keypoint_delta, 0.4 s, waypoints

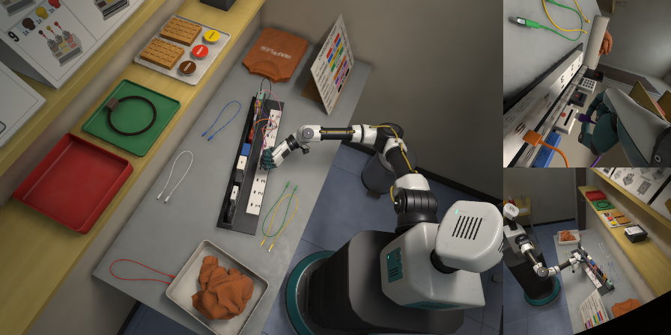R 61 1224 661, -88 43 19, -21 -1 -98, 5, tips 18 33 107, 18 59 109, 6 45 63, -10 43 56, -22 42 51. Base. Camera 1352, 2 89 45, 100 -2 0

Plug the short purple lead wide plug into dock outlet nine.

R501537505494498483499499491t500504498i501494497m500500500r500500500l500500500 B500500500
